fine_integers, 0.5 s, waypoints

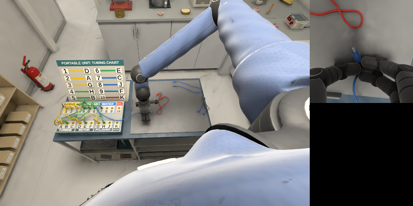R 546 -170 34, -1 -1 -100, -94 34 0, 0, tips 0 -12 159, 15 9 160, -15 5 160. Base. Head -25 58. Camera 119 -36 906, 47 -22 -85, -43 -90 0
54614,-16955,3358,17974,-25661,26,0,0,-1235,15857,1517,854,16034,-1517,487,15976,0,0,0,-4414,10167

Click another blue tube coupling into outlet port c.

54627,-16940,5207,17932,-25666,23,35,0,-986,15700,1517,538,15907,-1517,361,15906,-5,-1,4,-4394,10165
